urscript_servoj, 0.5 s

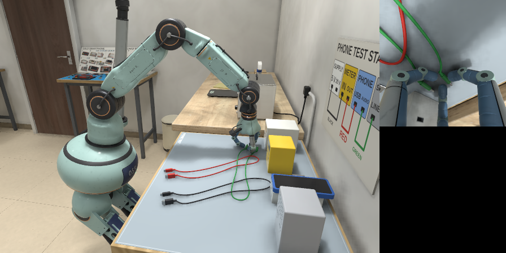R joints -6 32 90 12 45 -112, 530 100 3, 4 17 -98, -34 93 15, 23, tips 0 -19 132, 16 10 132, -17 10 133. Torso joints 214. Base. Camera 510 -870 489, -21 90 -38, 97 22 -2
servoj([-0.1040, 0.5671, 1.5780, 0.2171, 0.7785, -1.9626])
rq_move(214)
set_thumb([0.000, -0.019, 0.132])
set_index([0.016, 0.010, 0.132])
set_middle([-0.017, 0.010, 0.133])
set_torso([0.214])
set_base([0.000, 0.000, 0.0000])

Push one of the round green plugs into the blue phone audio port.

servoj([-0.0991, 0.5690, 1.5798, 0.2204, 0.7827, -2.0135])
rq_move(246)
set_thumb([0.000, -0.011, 0.132])
set_index([0.009, 0.005, 0.132])
set_middle([-0.008, 0.004, 0.132])
